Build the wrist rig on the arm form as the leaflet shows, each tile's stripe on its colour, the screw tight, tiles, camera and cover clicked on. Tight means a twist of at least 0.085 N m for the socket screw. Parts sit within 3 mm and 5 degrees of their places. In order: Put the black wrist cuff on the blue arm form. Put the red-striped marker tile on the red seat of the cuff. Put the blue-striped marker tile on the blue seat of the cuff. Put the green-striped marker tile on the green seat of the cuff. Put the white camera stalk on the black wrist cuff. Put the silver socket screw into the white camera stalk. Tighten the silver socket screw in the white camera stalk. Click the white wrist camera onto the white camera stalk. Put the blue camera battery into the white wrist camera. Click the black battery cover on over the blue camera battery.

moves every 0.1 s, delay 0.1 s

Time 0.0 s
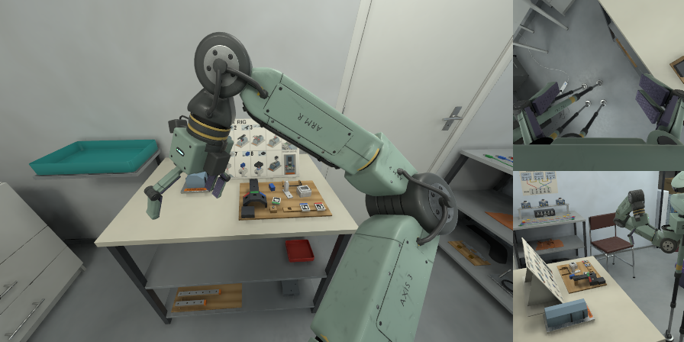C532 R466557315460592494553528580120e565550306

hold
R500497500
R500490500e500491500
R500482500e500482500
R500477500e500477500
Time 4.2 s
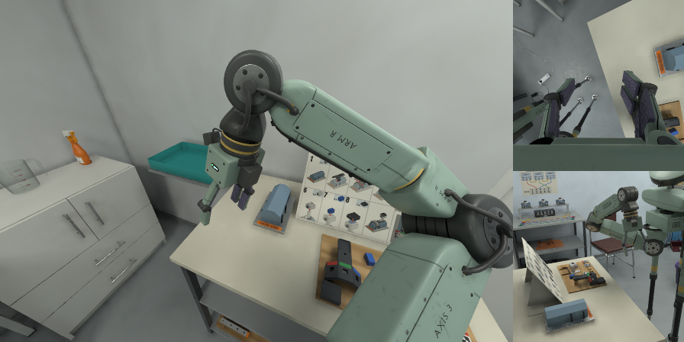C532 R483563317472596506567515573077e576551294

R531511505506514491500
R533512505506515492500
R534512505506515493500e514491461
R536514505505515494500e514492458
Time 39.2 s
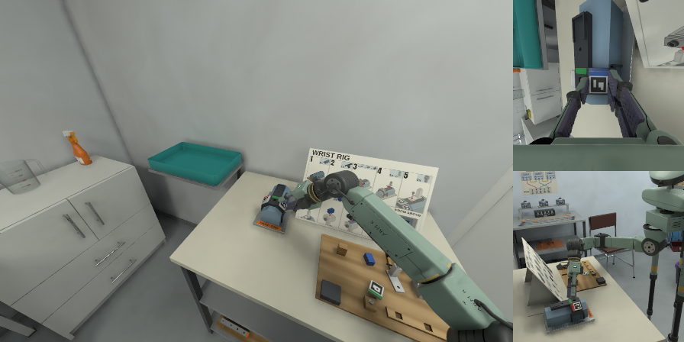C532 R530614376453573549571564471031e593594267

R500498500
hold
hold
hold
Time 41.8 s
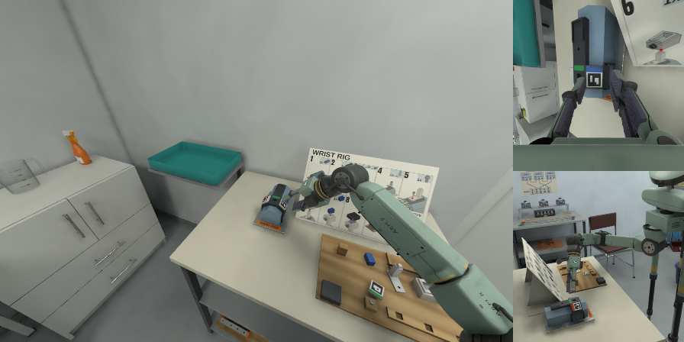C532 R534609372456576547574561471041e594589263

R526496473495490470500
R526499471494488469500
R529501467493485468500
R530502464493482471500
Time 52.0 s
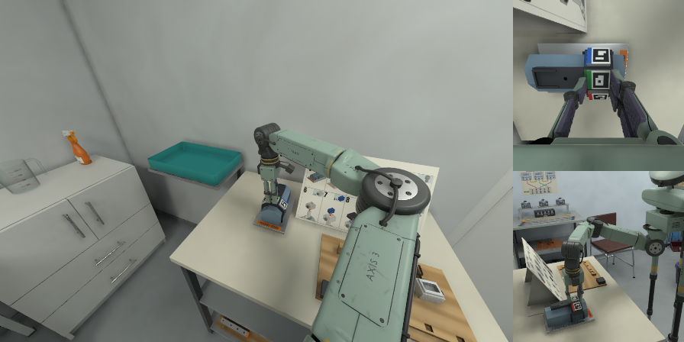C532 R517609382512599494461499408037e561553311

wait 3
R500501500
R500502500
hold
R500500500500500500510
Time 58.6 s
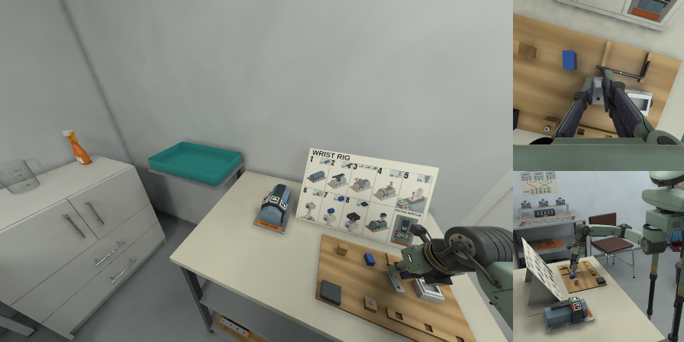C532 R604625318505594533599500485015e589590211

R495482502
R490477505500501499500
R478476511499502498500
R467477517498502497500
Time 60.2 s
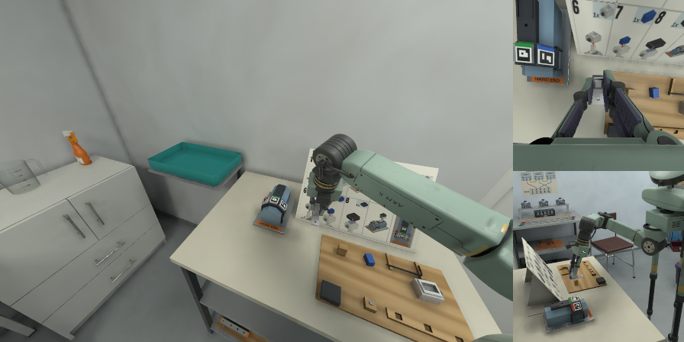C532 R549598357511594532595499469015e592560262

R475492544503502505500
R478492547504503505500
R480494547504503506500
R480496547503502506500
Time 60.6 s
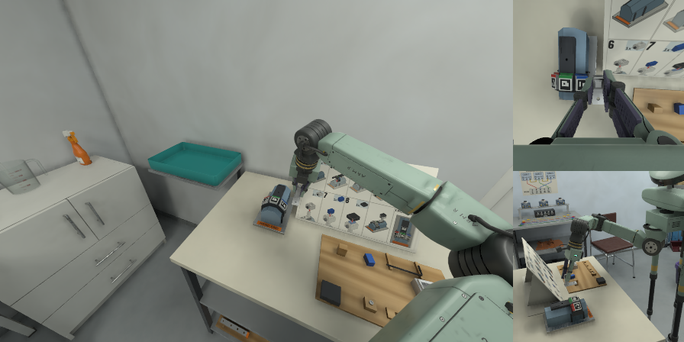C532 R538595377505594535593508465015e586558281

R481499546502502505500
R483503541502502503500e480507532
R487507533
R492512523
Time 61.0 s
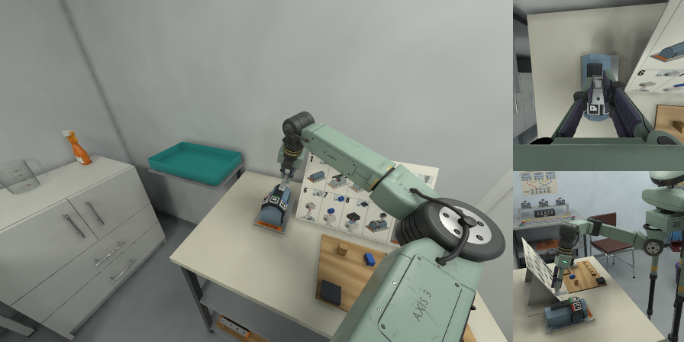C532 R530595396500593536592515463015e576559297

R496511513
R500509504
R502505500
R501502499500500501500
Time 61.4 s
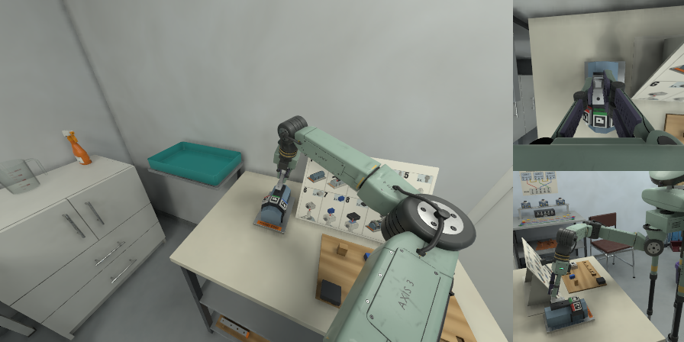C532 R528599401500593537592515463015e573561302

hold
hold
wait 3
R501506500
R502511501
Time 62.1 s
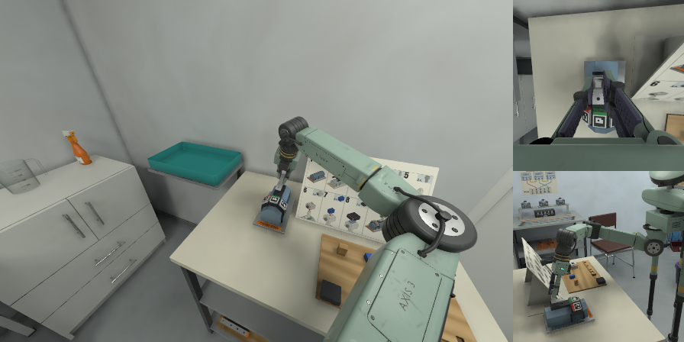C532 R528599400499593537592516463015e574562302

R501509501
R500505500
R501503500
R502501500500501499500
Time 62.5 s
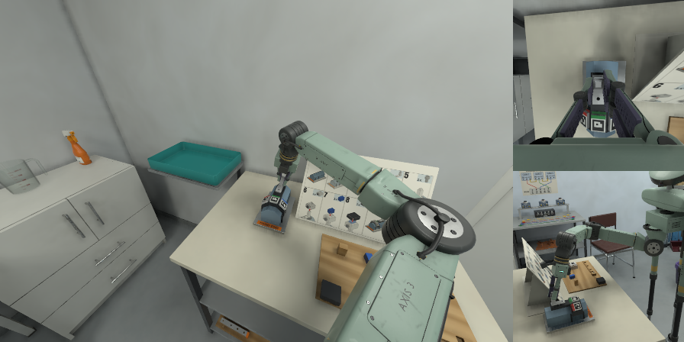C532 R529603401499593537592516463015e574563301

R502500501
R500500501500500498500
R499501501498499495500
R497501501497500493500
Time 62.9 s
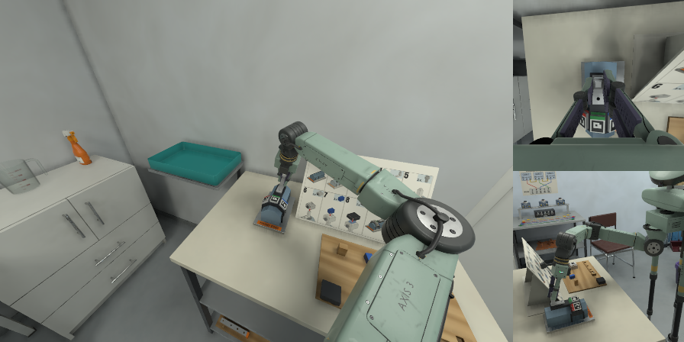C532 R529603401501593537592514462015e574563302

R497501501497500492500
R497502501497500493500
R497501501498500495500
R498501500
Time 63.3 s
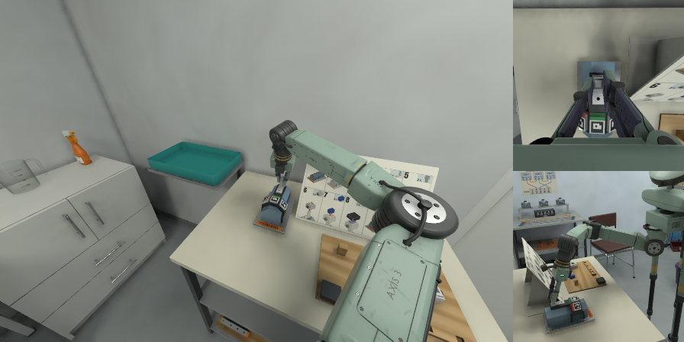C532 R528604401511594533593502462015e569559306

hold
hold
hold
R500501500500500500510
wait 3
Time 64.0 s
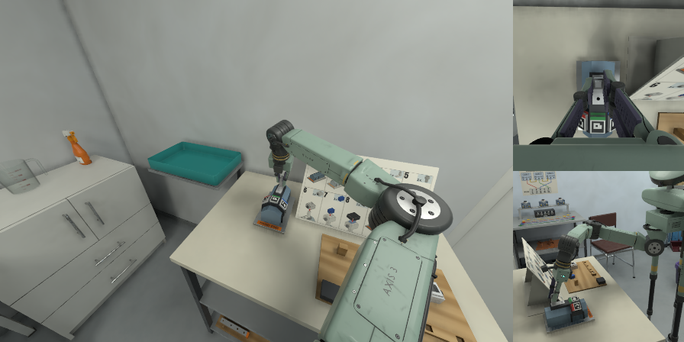C532 R527604401513594532593500462015e568559307

hold
hold
hold
hold
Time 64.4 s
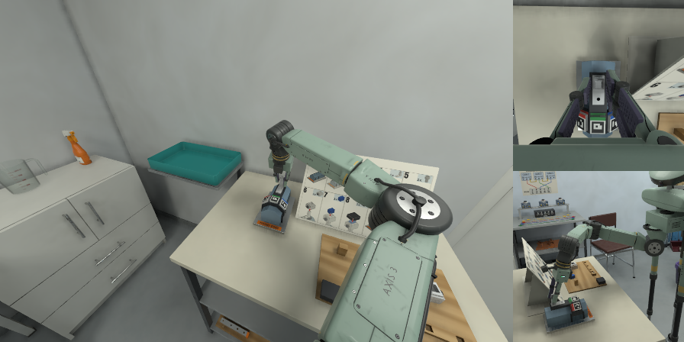C532 R527604401513594532593500462025e568559307

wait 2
R500495500
R500489500
R500481500
R500475499
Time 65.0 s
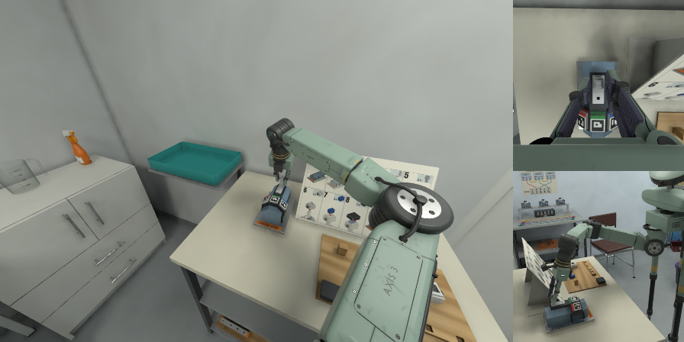C532 R527602401513594532593500462025e568558307

R502475494
R506479487500499500500
R513488475499496500500
R519496464498493499500
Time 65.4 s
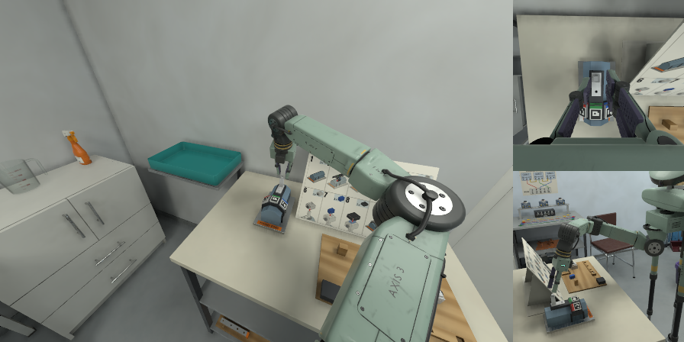C532 R529591398513594532593500463025e568553304

R522501457498490499500
R522505454498487498495
R522508455498486496500e527510460
R523510455497486495500e525513459
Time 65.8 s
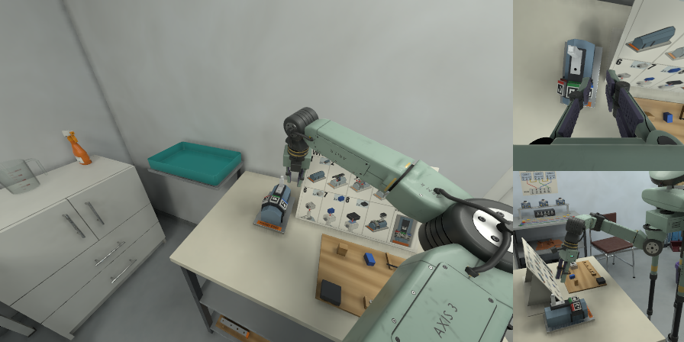C532 R537591381510594532597497477025e580553288

R523511454497486495500e522511456
R523512454497486494500e519510455
R523512455497486493500
R522513456496486493500
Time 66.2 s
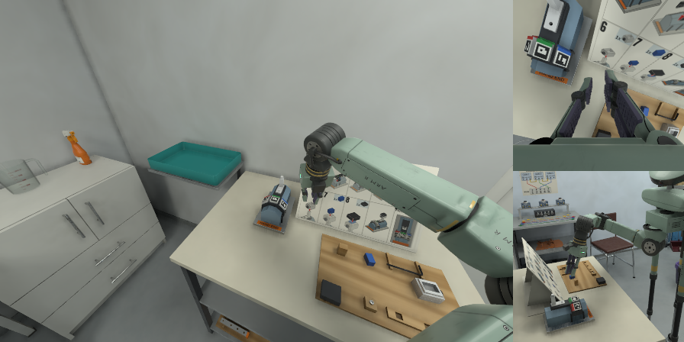C532 R546595363511594532599490496020e590559268

R523514454494486493500
R523514454493486494500
R522515454492486495500
R522516455491486497500
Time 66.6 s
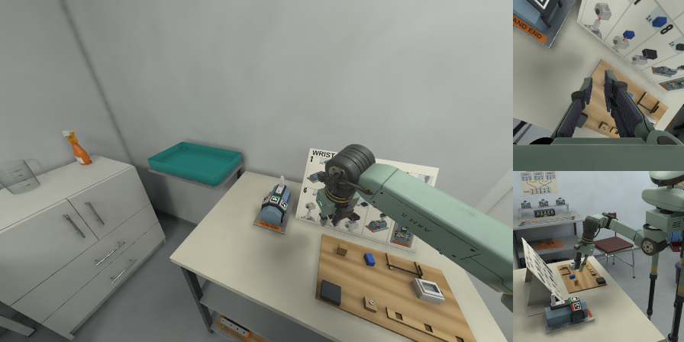C532 R557601341515595529596479520020e594563248

R522516456489486499500
R520516458488487501500
R519516459487487503500e495505466
R518516462488487505500e492497468
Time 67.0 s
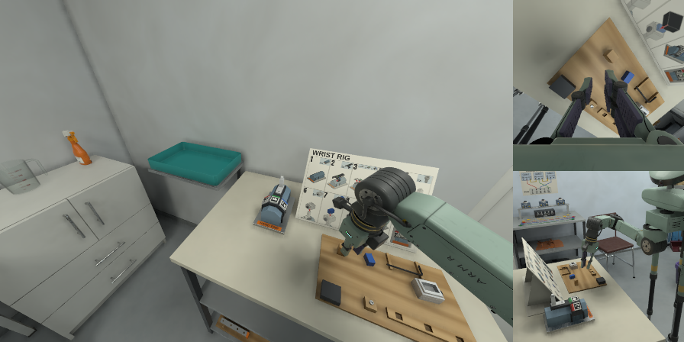C532 R566608321512598517589482543020e594570230

R518519463489489506500
R517521466491491505500e492503471
R513522474494494504500e491496476
R508520482496497502500e494499482
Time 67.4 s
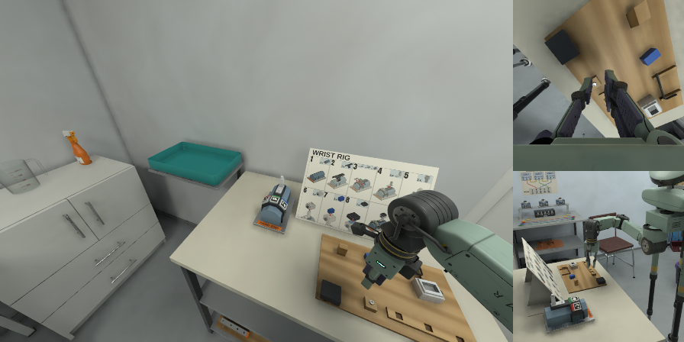C532 R574616305502600504581496559020e591571216

R504515490e497503491
R502510497
hold
R500501500
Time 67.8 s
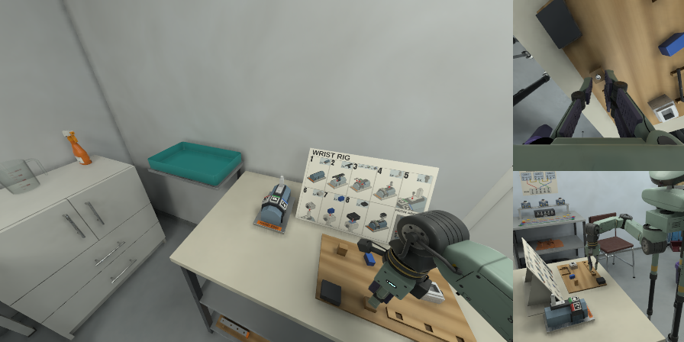C532 R576623300500600500579500561020e589571211

hold
hold
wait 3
R499510500
R497518500
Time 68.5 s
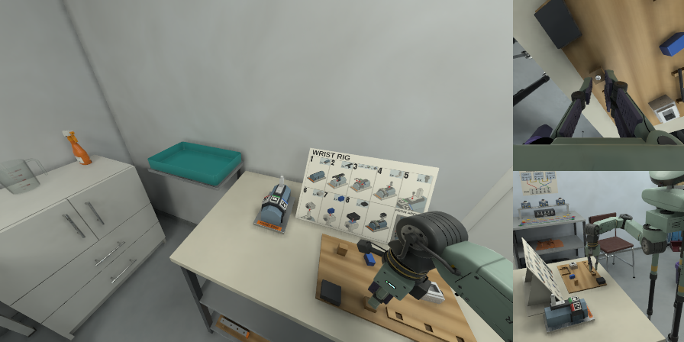C532 R576623300500600500579500561020e589571211

R497514500500500501500
hold
R500501500
R500501500500500500480
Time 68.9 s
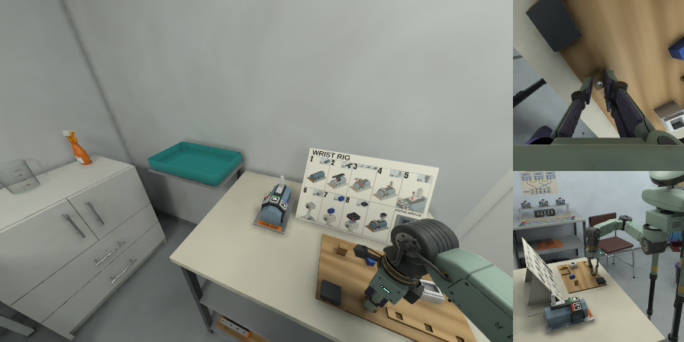C532 R575628300500600500579500561020e589574211

hold
hold
hold
hold
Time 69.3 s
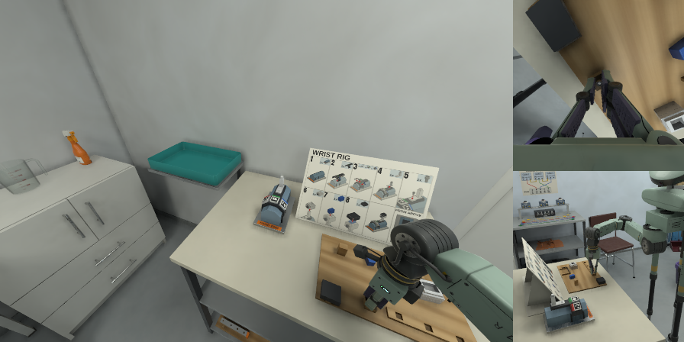C532 R575629300500600500579500561007e589574211

hold
hold
hold
R500495500
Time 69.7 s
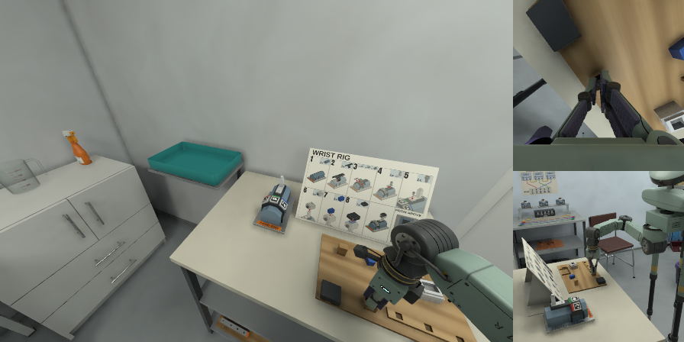C532 R575629300500600500579500561005e589574211

R500489501
R499482503
R496476507501498499500
R490474519502491497500
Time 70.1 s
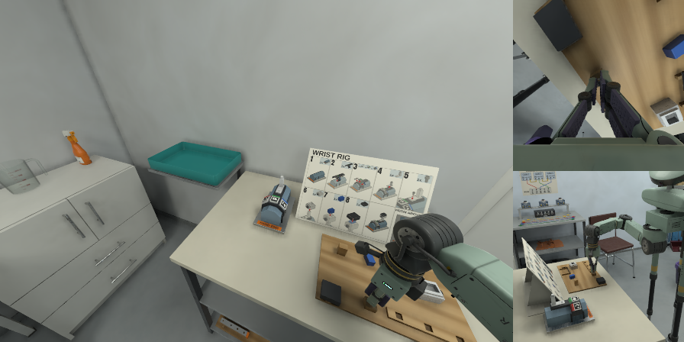C532 R575624301500600500579500561004e589571212

R485475530504484495500
R482480537506477493500
R480483538507472492500
R479486539507470491500
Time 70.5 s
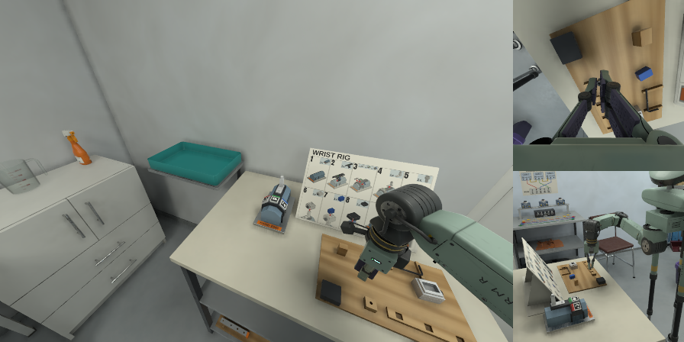C532 R569613312507600507563491577004e592566223

R479488540507469491500
R479488540506468491500
R479488540505468491500
R478489542504468492500
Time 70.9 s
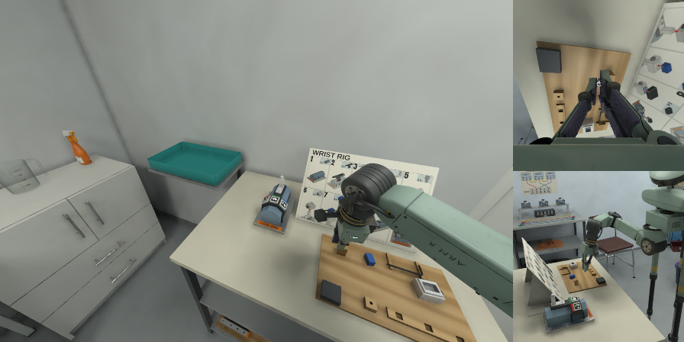C532 R560607330514597521518477596004e594563239

R477490543502467492500
R477491543499467492500
R477491542497467493500
R477492541495467494500
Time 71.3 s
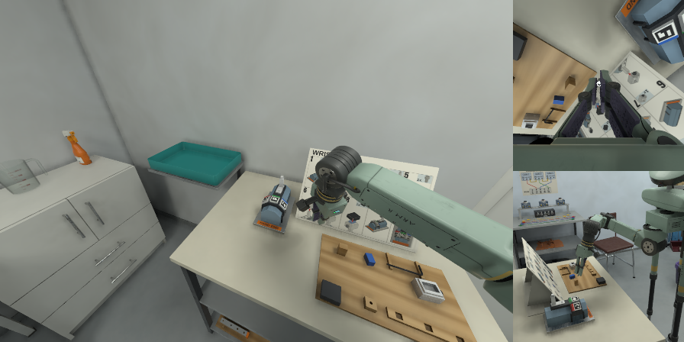C532 R550603349513595529467476591004e593561258

R477493541493468495500
R477493541491468496500
R477494540490468497500
R478495538489469498500
